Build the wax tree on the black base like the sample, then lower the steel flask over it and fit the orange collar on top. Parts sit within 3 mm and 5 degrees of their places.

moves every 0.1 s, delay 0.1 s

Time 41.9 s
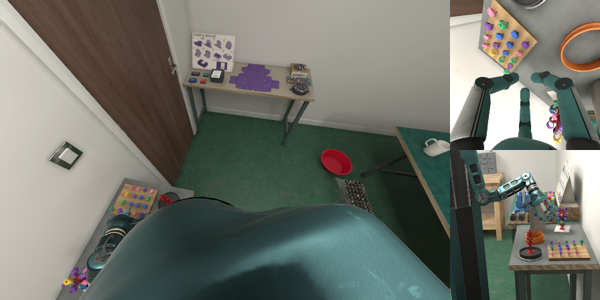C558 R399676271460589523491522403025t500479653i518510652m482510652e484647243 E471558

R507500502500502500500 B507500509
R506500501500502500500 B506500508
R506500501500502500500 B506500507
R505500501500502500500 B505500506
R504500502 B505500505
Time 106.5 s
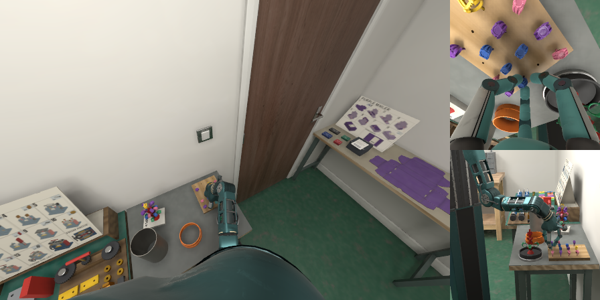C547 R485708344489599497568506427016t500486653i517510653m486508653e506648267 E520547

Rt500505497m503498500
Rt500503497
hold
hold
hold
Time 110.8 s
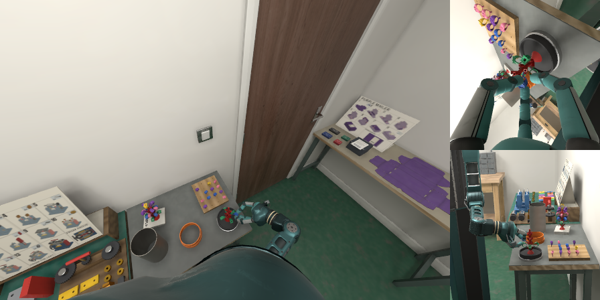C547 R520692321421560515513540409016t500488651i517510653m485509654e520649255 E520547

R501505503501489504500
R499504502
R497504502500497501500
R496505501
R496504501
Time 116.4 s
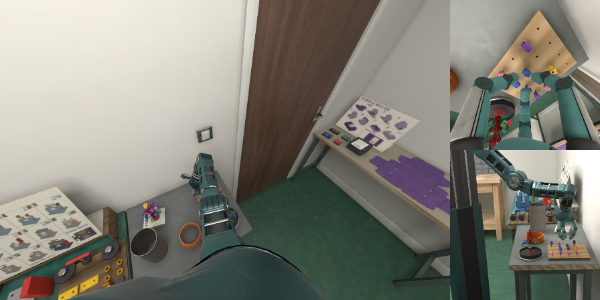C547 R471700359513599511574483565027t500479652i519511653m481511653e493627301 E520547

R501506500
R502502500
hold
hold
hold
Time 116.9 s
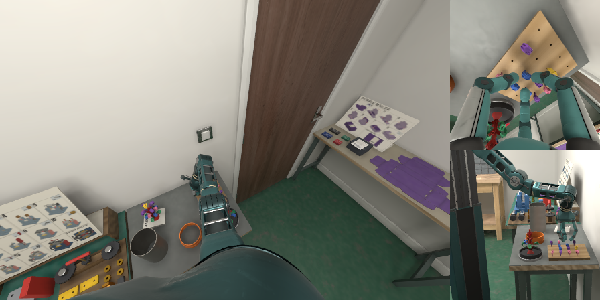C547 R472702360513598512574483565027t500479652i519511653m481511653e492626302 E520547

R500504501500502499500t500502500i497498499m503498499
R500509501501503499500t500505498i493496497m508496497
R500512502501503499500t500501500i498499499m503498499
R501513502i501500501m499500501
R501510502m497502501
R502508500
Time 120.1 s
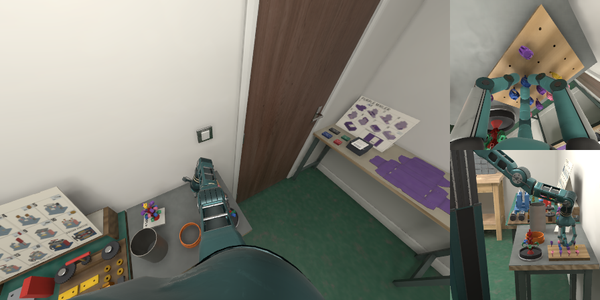C547 R472708360514598512576481563016t500480652i512507653m487508653e491622305 E520547

R500495501
R500492501
R500487500
R500483499500501500500
R502484497500504497500
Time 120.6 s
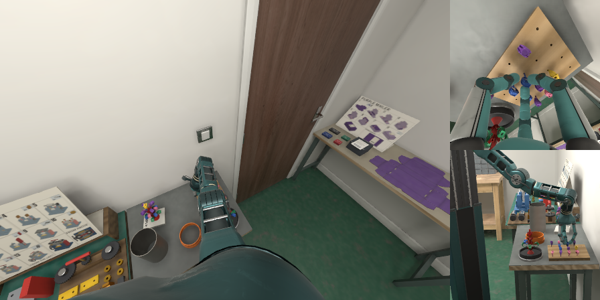C547 R472705360514598512576481563017t500480652i513507653m487508653e492624303 E520547

R504486495500507493500
R505491492500510490500
R506493490500513488500
R509494484501517485500
R512492478503521482500
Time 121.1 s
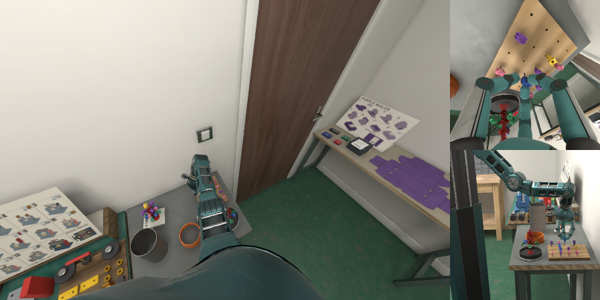C547 R475699357528596509581471552017t500480652i513507653m487508653e491629298 E520547

R516491470504525479500
R518490466504527477500
R519490465505528477500
R518491466505526478500
R516493471505523480500
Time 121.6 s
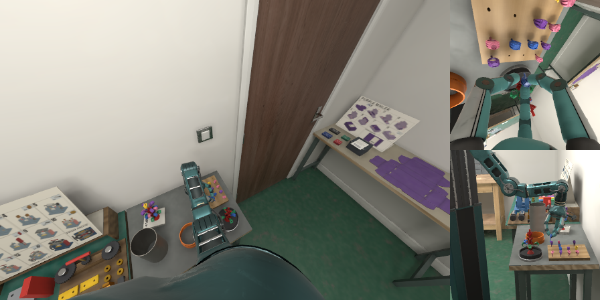C547 R485693341564577493577437509017t500480652i513507653m487508653e488638285 E520547

R513494477504520483500
R510496483504516487500
R508498487504512490500
R506502491502507494500
R505504495501504497500
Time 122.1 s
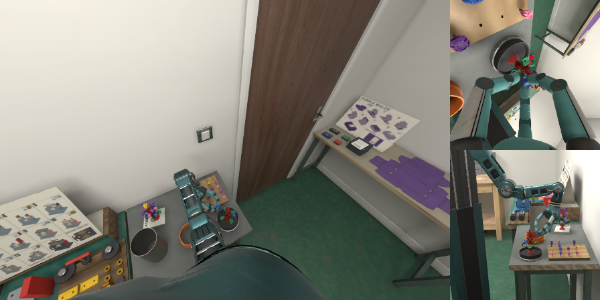C547 R491690331576561478559421485017t500480652i513507653m487508653e487640281 E520547

R504503498
R502501500500500500500
R500500500
hold
hold
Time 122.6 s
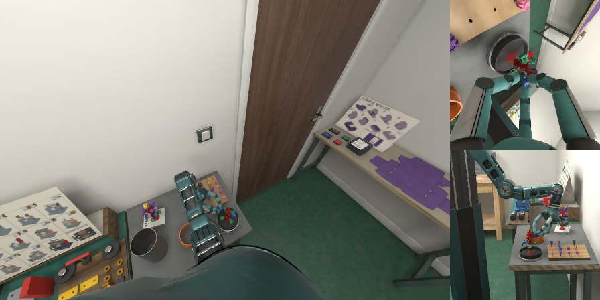C547 R492691329577559476557419482017t500480652i513507653m487508653e487640281 E520547

R501502500502502500500
R503503500504503499500
R504504500504504498500
R504505500504504498500
R504505499
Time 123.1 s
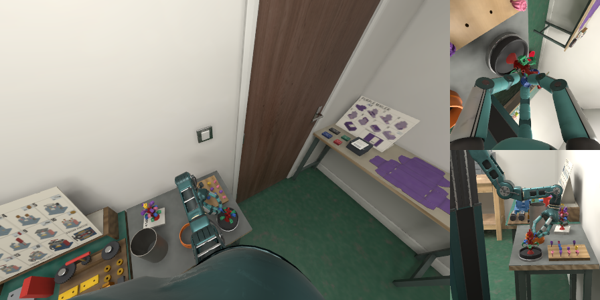C547 R493693329577559476554420476017t500480652i513507653m487508653e488640280 E520547

R504505499501501500500
R503505499
R503504499
hold
hold
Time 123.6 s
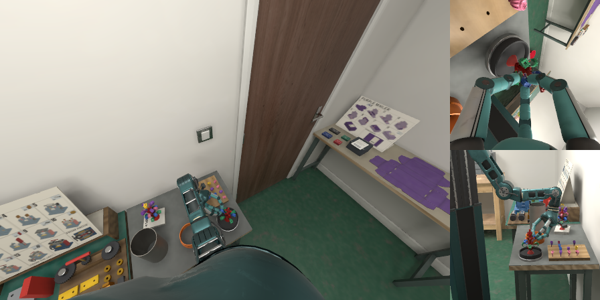C547 R495695329577559475554420474017t500480652i513507653m487508653e489641279 E520547

R500500500
hold
R501501500
R502502499
R503504499
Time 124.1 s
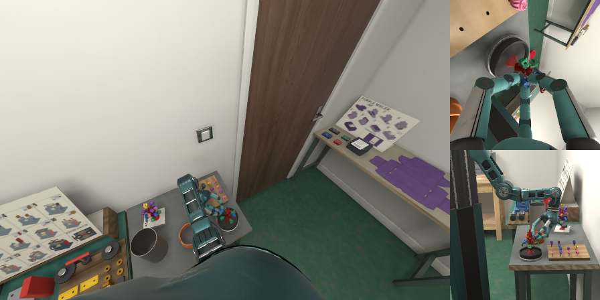C547 R495695329577559475554420474017t500480652i513507653m487508653e489641279 E520547

R503504499
R503503499
R502502499
hold
hold
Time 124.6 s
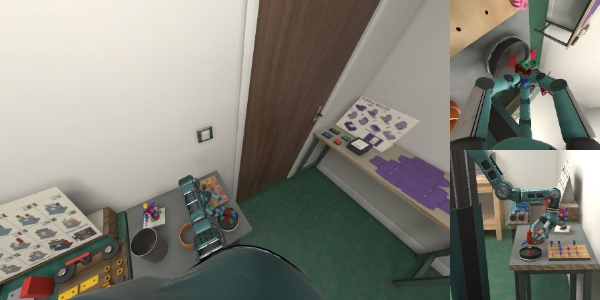C547 R496697328577559475554420474016t500480652i512507653m487508653e490642279 E520547

Ri499500500m501500500
hold
Rt500499500i501501500m499500500
Rt500498500i502501500m499501500
Rt500497500i502501500m498501500
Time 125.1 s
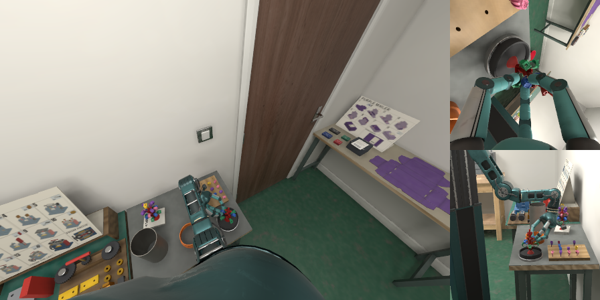C547 R496697328577559475554420474018t500480652i513508653m486508653e490642278 E520547

Rt500496500i503501500m497502500
Rt500499500
Rt500501500i504502499m496502499
hold
R498498501
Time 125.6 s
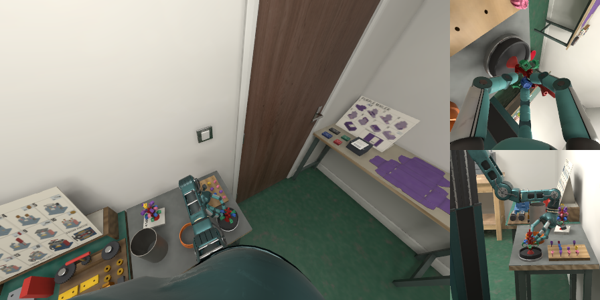C547 R496697328577559475554420474025t500477652i517510653m482510653e490642278 E520547

R496497501m499500500
R494495502
R492494503
R490492505
R490494507503499503500
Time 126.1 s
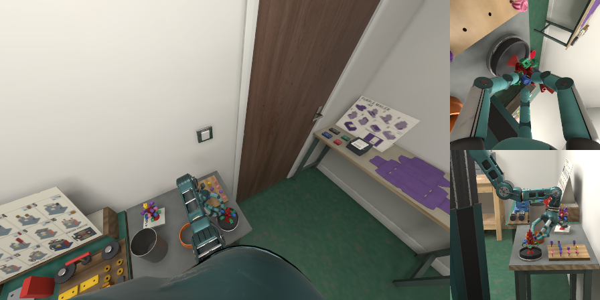C547 R494695329577559475554420474027t500478652i519511652m481511653e488641279 E520547

R491497511507497507500
R493502516512496510500
R493504522516494513500
R493505528519493516500
R492506533521492518500
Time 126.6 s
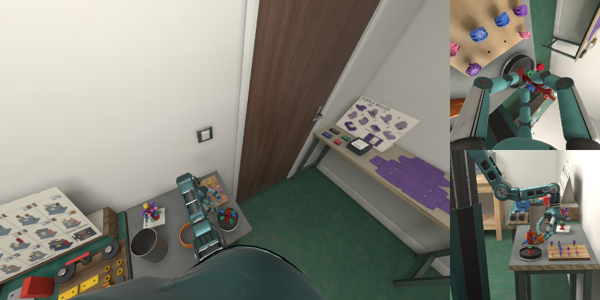C547 R489695338567574493568435465027t500478652i519511652m481511653e490642277 E520547

R492507533521492517500
R493507528519493516500
R495506522516494513500
R498506516512495510500
R500507511508497507500
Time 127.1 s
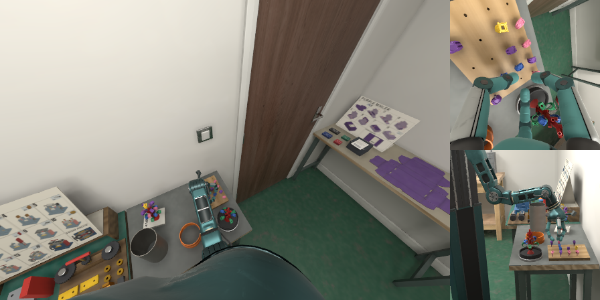C547 R485698353544586526585469458027t500478652i519511652m481511653e496647269 E520547

R502508507
R503508503
hold
hold
R500500500
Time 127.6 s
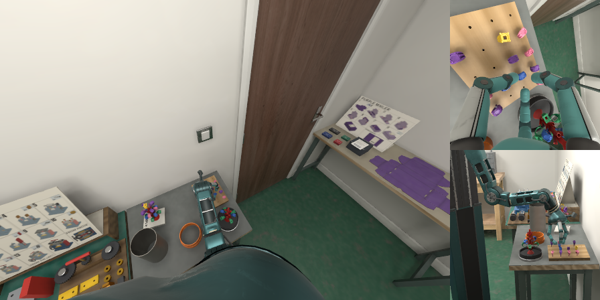C547 R485702356539587530587475458027t500478652i519511652m481511653e498647268 E520547

hold
hold
R501503503501502500500t500502500i498499500m502499500
R503507505501504500500t500503499i497498499m504498498
R504510506500504500500t500502500i499499500m502499500
R505511505500503500500t500502499i497498499m504498499
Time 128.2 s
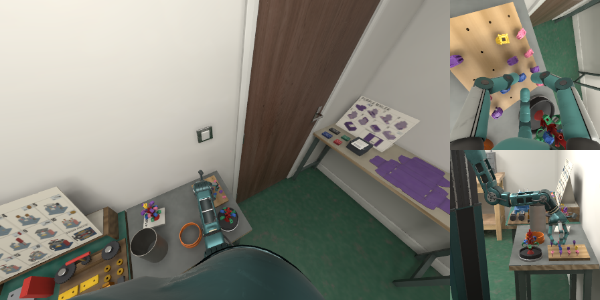C547 R486703357540586530586475456024t500480652i518510652m482510652e498647269 E520547

R505509504t500500501i500500501m499500501
R504507502
R502503501
hold
hold
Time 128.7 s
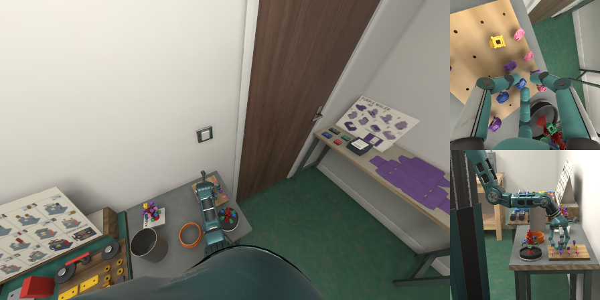C547 R488707358541587529585475453022t500480653i517510653m483510652e498646271 E520547

R500500500
Rt500504500m503499500
hold
Rt500504500
Rt500503500m503498500
hold
Rt500502499
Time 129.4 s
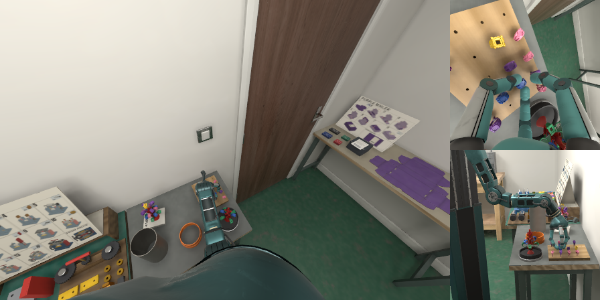C547 R488707359541586529585475453018t500485653i517510653m485508653e498646271 E520547

Rt500503499m503498500
Rt500504498
Rt500505498m504498499
Rm505497498
hold
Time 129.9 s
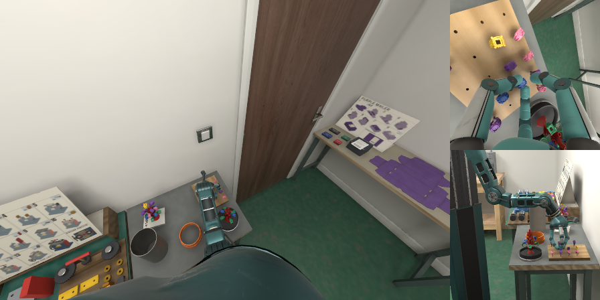C547 R488707359541586529585475453016t500486653i517510653m486508654e498646271 E520547

hold
hold
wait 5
R500499500
R500497500
R500494500
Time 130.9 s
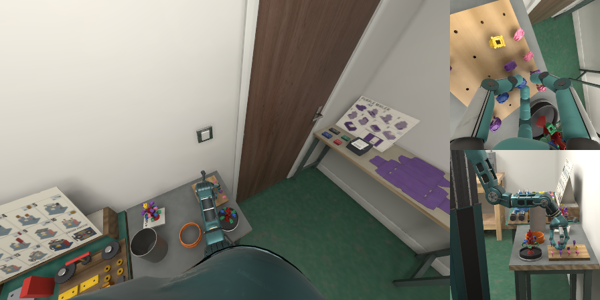C547 R488707358541586529585475454016t500486652i517510653m486508654e498646271 E520547

R500492500
R500487500
R500483500500499499500
R501485497499495496500
R502489494498491493500
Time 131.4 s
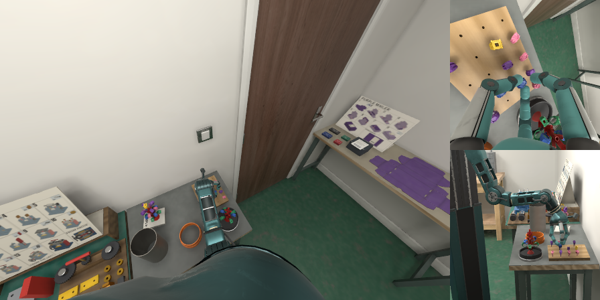C547 R488701358541586530585475455016t500486652i517510653m486508654e498646270 E520547

R503493492498486490500
R503494490497482488500
R503495487496477485500
R502495486496474484500
R502496485495471483500
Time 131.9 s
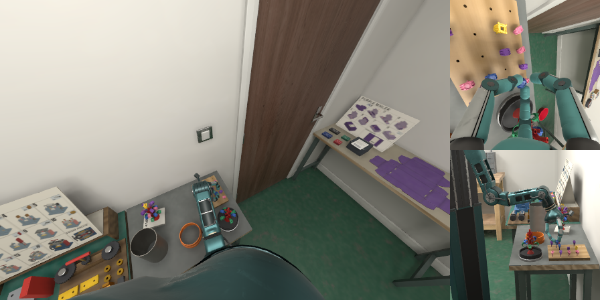C547 R489697354548578540588455484016t500486652i517510653m486508654e498648266 E520547

R501496484495470483500
R501495484494469483500
R501495483494468484500
R503494482494468484500
R504494481494468484500
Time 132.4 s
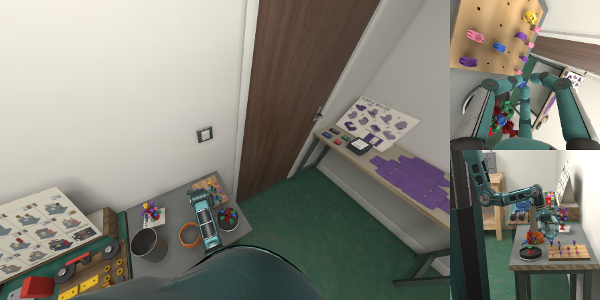C547 R490694346542569558566432532016t500486652i517510653m486508654e501650258 E520547

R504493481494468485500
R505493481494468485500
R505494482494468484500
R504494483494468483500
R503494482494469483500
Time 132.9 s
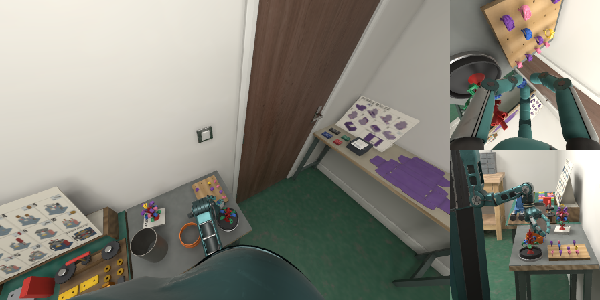C547 R492691336523567571517426565016t500486652i517510653m486508654e505651248 E520547

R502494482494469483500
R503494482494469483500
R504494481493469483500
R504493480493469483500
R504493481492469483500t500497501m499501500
